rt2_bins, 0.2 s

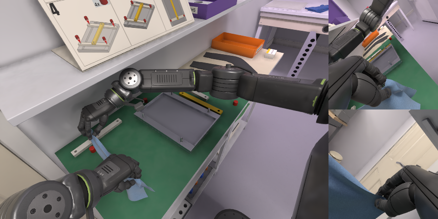R 609 154 141, 8 51 -86, 13 85 51, 0, tips 13 33 103, 18 44 106, 3 45 104, -11 39 102, -23 41 92. L 409 164 140, 2 -22 -97, -10 97 -23, 0, tips 13 -36 103, 18 -47 105, 4 -46 104, -11 -42 103, -24 -43 92. Base. Camera 231 228 522, 50 -53 -69, -76 -65 -6

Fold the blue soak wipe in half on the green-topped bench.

0 127 118 120 121 130 128 255 128 128 128 128 128 128 128 128 128 128 128 128 128 128 128 128 119 121 131 129 128 255 128 128 128 128 128 128 128 128 128 128 128 128 128 128 128 128 128 128
